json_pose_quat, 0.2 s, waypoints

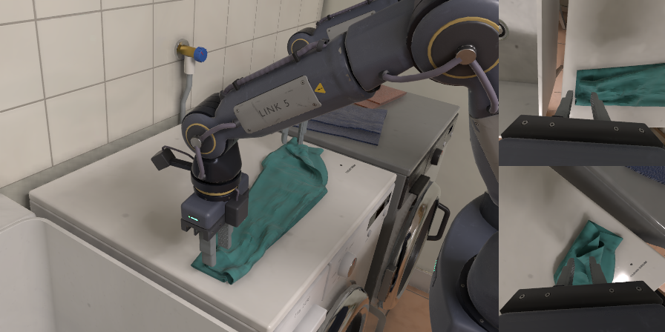R 571 -134 49, -1 0 -100, -80 -60 1, 28. L 478 324 52, 0 -13 -99, 2 -99 13, 34. Base. Camera 174 824 525, 41 -78 -48, -86 -51 10
{"right": {"position": [0.571, -0.134, 0.049], "rotation": [0.001, 0.894, -0.449, -0.003], "gripper": 0.028}, "left": {"position": [0.478, 0.324, 0.052], "rotation": [0.066, 0.998, 0.012, 0.000], "gripper": 0.034}, "base": [0.000, 0.000, 0.000]}

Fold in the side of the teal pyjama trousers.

{"right": {"position": [0.572, -0.135, 0.048], "rotation": [0.002, 0.896, -0.445, -0.003]}, "left": {"position": [0.478, 0.324, 0.051], "rotation": [0.067, 0.998, 0.001, -0.002]}}
